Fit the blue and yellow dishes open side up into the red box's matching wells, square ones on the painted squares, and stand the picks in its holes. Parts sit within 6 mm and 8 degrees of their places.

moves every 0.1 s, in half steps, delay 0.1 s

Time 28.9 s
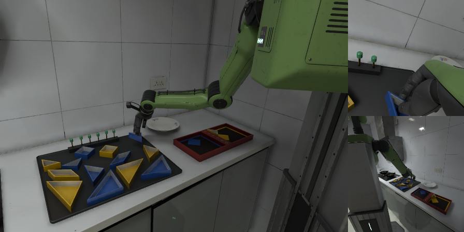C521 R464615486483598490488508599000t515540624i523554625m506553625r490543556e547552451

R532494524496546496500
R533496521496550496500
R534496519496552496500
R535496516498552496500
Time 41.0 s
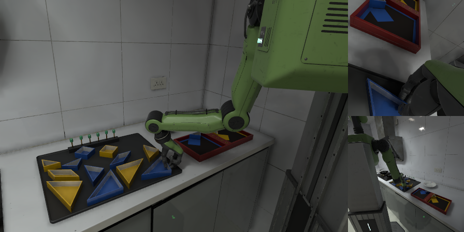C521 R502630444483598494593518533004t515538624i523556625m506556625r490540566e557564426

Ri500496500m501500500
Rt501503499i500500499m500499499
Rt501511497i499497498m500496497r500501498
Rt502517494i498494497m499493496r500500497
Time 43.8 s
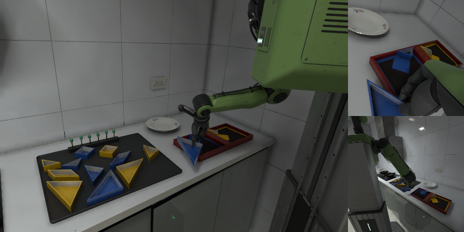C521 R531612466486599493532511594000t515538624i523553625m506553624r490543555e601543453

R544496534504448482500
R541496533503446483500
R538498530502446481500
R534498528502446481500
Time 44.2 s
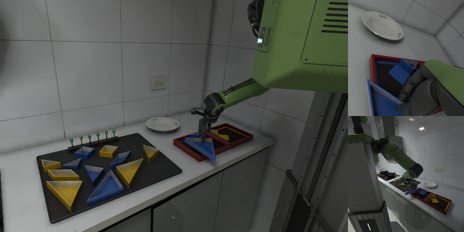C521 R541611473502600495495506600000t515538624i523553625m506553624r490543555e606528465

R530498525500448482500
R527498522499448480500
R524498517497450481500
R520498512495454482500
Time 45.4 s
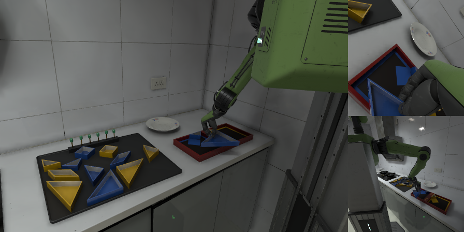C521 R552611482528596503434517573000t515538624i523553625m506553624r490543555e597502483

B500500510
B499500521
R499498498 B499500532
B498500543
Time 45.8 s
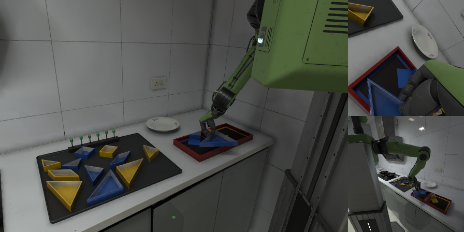C521 R548611481528596504431517570000t514538624i523553625m506553624r490543555e591502484

B498500552
B498500560
R499498498 B498500567
B497500574
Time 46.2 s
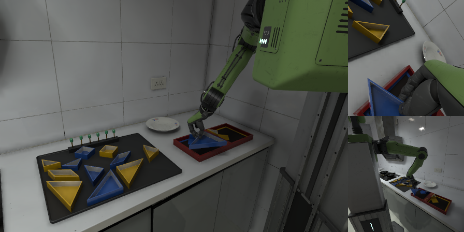C521 R533611476527596508422517561000t514538624i523553625m506553624r490543555e578502484

B497500579
B497500581
B497500583
R502500499500500500500 B497500583
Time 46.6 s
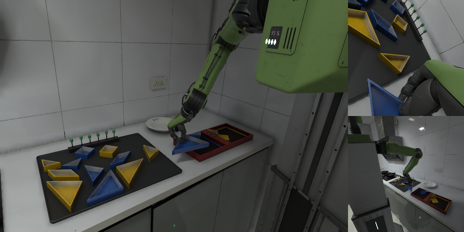C521 R510611463525596513411517542000t514538624i523553625m506553624r490543555e552502481

B497500582
B497500579
B497500574
B497500568
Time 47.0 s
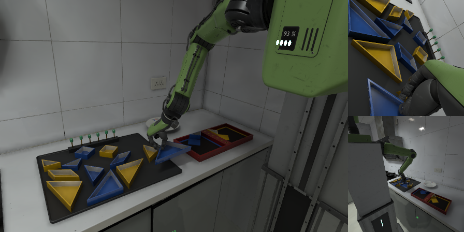C521 R488611442520596520403517517000t514538624i523553625m506552624r490543555e521503469

B497500561
B498500553
B499500543
B499500532
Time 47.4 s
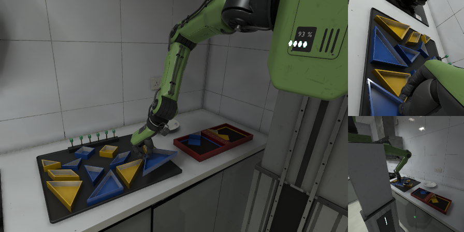C521 R477611425517596523401517500000t514538624i523553625m506552624r490543555e506503459

B499500522
R501498502 B499500511
R502498504 B496500501
B486500492
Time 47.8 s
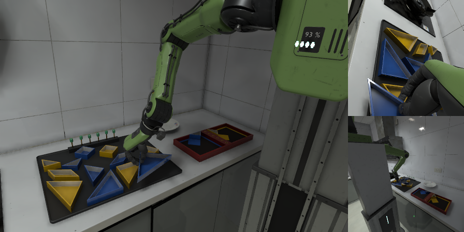C521 R474611419516596524402517495000t514538624i523553625m506552624r490543555e503502455

R504498503500500500500 B473501485
B460501479
B449501475
Rt499517493m500494497 B441501471
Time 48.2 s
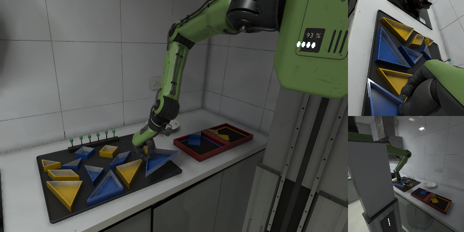C521 R486611433517596523402518500000t514538624i523553625m506552624r490543555e518502471

B436502467
R502500499 B434502465
B434502467
B438502469
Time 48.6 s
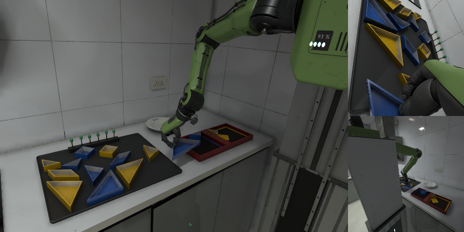C521 R512611461519596521402518509000t514539624i523553625m507553624r490543555e549502495

B444502471
B452501475
B462501482
B475501487
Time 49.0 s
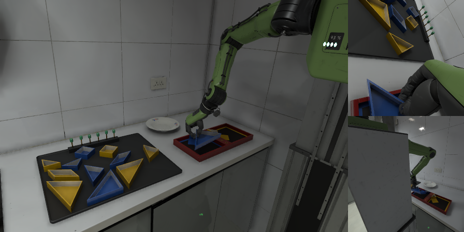C521 R537611482520596519403517517000t514539624i523553625m507553624r490543555e574502512

B488500494
hold
hold
hold
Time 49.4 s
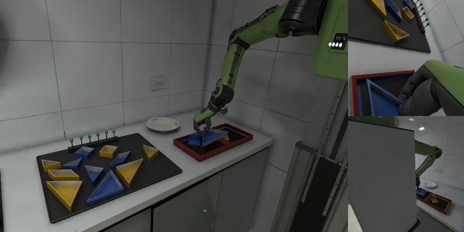C521 R542611486521596519403517518000t514539624i523553625m507553624r490543555e578502514

hold
R505498502
hold
hold
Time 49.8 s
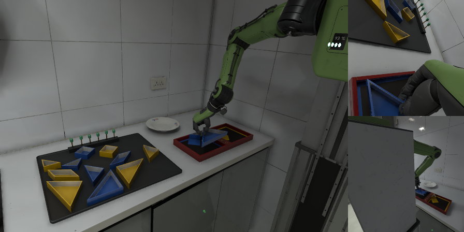C521 R542611486521596519403517518000t514539624i523552625m507553624r490543555e578502514

hold
R497514499488500499500
R495528503477500498500
R496530504474500497500
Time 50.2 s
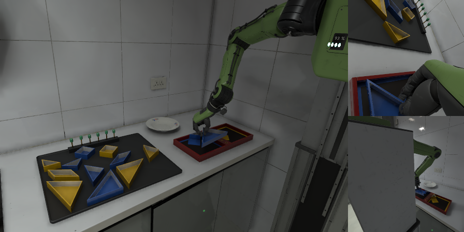C521 R541612485521596517403518518000t514539624i523553625m507553624r490543555e578502514

R496526504477500498500
R497520504479500499500t501516494i499495498m499493497
R499516503484500499500
R501516502489500501500
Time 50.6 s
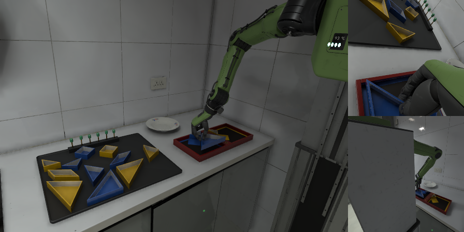C521 R541618486522598500403522514000t514539624i523553625m507553624r490543555e580503514

R500522500496500504500
R502526499501500506500
R504526498
R503520496502500504500
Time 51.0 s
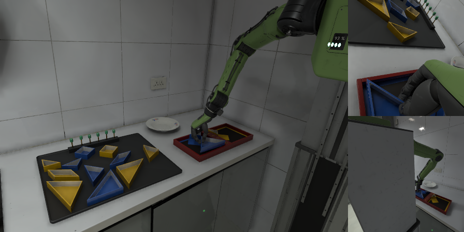C521 R541622486520598495403520513000t514539624i523553625m506553625r490543555e587509513

R501514497
R502508495
R502504495
R503506496
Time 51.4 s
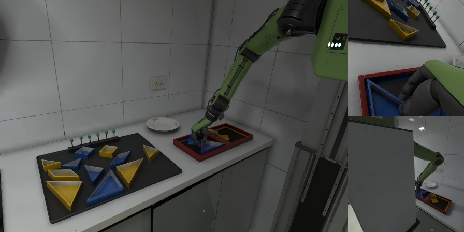C521 R541626486518598496403518513000t514539624i523553625m506553625r490543555e592515512

R502508499498500501500
R502510499
R500510500501500502500
hold
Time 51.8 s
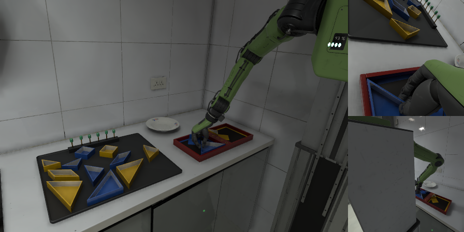C521 R541628485517598495402517513000t514539624i523553625m506553625r490543555e594518510

hold
hold
hold
hold
R502502499t500508497i500497499m499496498
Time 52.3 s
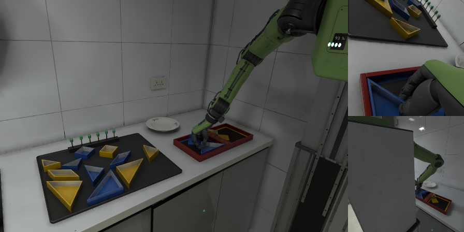C521 R541628485517599496402517513000t514539624i523553625m506553625r490543555e594518510

Rt500499500i500499500m500499500
Rt500499500i500502500m500502500
Rt500498500i500503500m500503500
Rt500497500i500504500m500504500
Rt500497500i500504500m500504500
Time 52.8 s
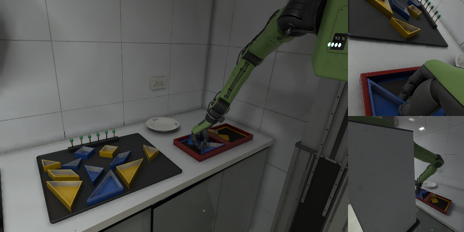C521 R541628485517599496402517513003t514537624i523554625m506555625r490543555e595519510

Ri500504500m500504500r500499503
Rt501499500m500503500r500499505
Rt501499500i501502500r500499506
Rm500501501r500499506
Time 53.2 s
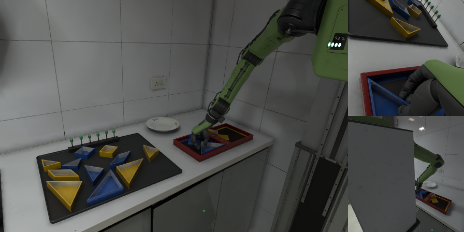C521 R541629485517599496402517513010t514534624i523559625m506559625r490542558e595519510

R500494500i500501501r500499505
R500484500499500498500r500499504
R498472501500500496500
R498460501500500496500
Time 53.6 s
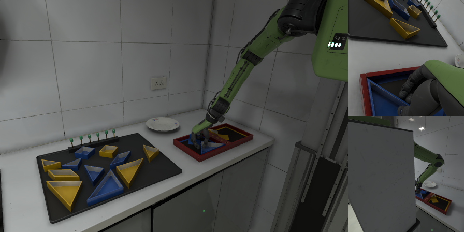C521 R541627485517598496402518513012t515533624i523561626m506560626r490541565e593517511

R489458501502504495500
R477462503504512498500
R454474512504526507500
R427490523502540517500
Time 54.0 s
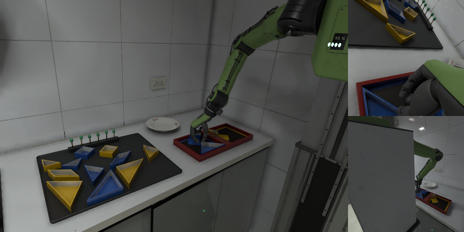C521 R538618486519598496404519519012t515533624i523561626m506560626r490540566e581506514

R405500534500552527500
R395502540499558530500
R391500541497560530500
R389500542497560530500
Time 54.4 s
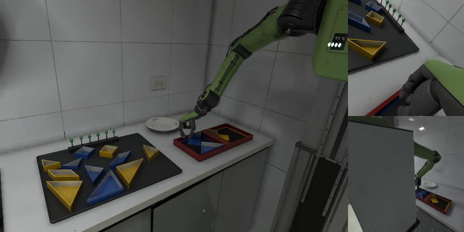C521 R521618492502600493413505549012t515533624i523561626m506560626r490540566e582513511

R390498544497560530500
R393496545497562529500
R400494546494562528500
R406494545492564524500
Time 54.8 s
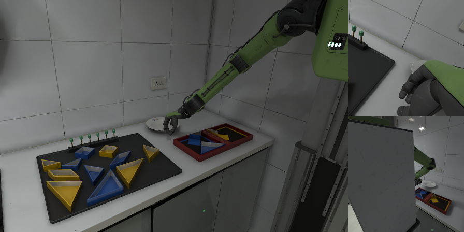C521 R495618502475597495447491584012t515533624i523561626m506560626r490540566e576532499

R422494541493560521500
R438496533491554518500
R457496526491546513500
R471498517494536510500
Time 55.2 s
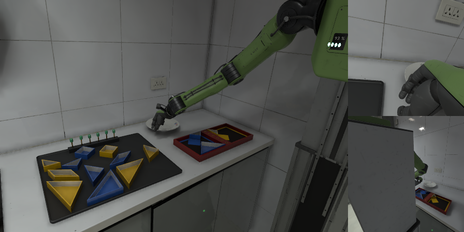C521 R481618509462593502483491598012t515533624i523561626m506560626r490540566e568539489

R485498510496524504500
hold
hold
hold
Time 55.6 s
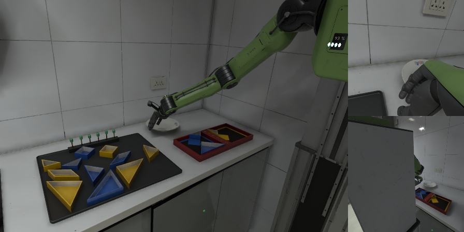C521 R477618512459591506502495600012t515533624i523561626m506560626r490540566e561541483

hold
hold
R498498501
hold
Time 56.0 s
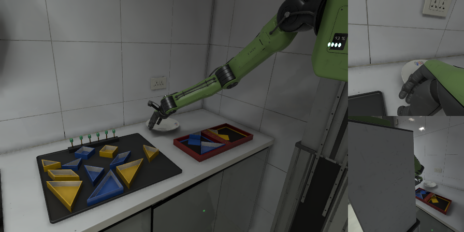C521 R477618512459591506501494600012t515533624i523561626m506560626r490540566e561541483

hold
hold
B503500503
B512500509
B526500520
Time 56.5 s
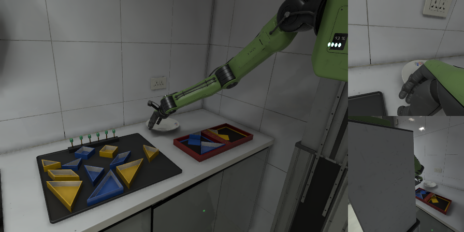C521 R476617511459591505501495600012t515533624i523561626m506560626r490540566e559540482

B540501530
R491502491 B551502539
B559502545
R497498495 B564503547
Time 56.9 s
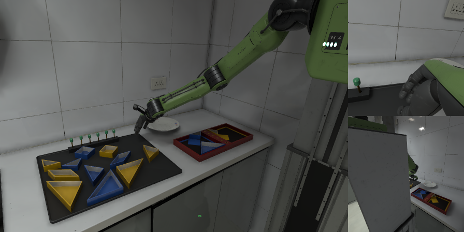C521 R457617491458591502494495600012t515533624i523561626m506560626r490540566e543540469

B565503548
B563503547
B558503542
B550502536
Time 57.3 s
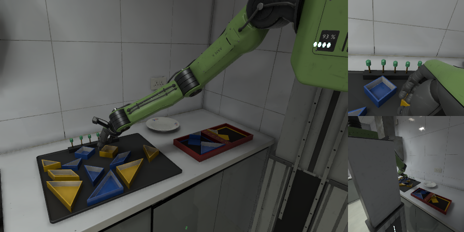C521 R425617449459591497480494598012t515533624i523561626m506560626r490540566e514540440

R504498503 B540501527
B527501518
B513501510
R504498507 B507500497
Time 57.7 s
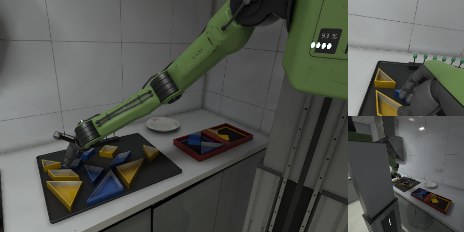C521 R407618420459591493471494596012t515533624i523561626m506560626r490540566e497540419

B512500482
B525500467
R496502497500500500500 B537499453
R496504496 B547498440
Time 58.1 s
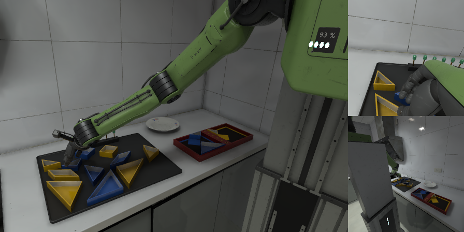C521 R407617425459591494475495597012t515533624i523561626m506560626r490540566e495540418

B553497430
B558496426
R502500504 B560496422
B560496424
